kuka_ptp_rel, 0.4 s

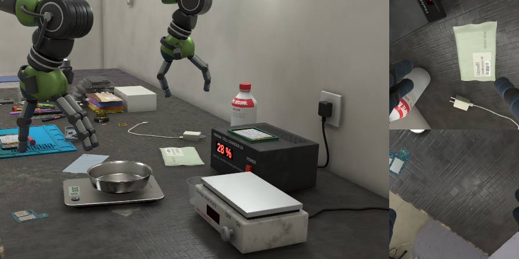R joints 4 37 40 -3 -108 -8, 628 -258 185, 16 3 -99, 99 6 16, 126, tips 0 -75 146, 12 74 147, -12 74 147. L joints 2 50 21 1 -99 18, 676 268 212, 17 19 -97, -94 -28 -22, 90, tips 0 54 146, 12 -53 147, -12 -53 147. Torso joints 827. Camera 1222 -1067 461, -35 90 -24, 93 37 2

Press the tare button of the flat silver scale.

R: PTP_REL {A1 -2.56, A2 -8.10, A3 8.90, A4 1.70, A5 10.84, A6 -2.02}
L: PTP_REL {A1 -0.51, A2 -2.87, A3 5.91, A4 2.64, A5 11.66, A6 24.30}
L: GRIP(73.0)
L: SET_thumb({thumb_x 0.0, thumb_y -3.9, thumb_z 0.0})
L: SET_index({index_x 0.0, index_y 3.8, index_z 0.0})
L: SET_middle({middle_x 0.0, middle_y 5.2, middle_z 0.0})
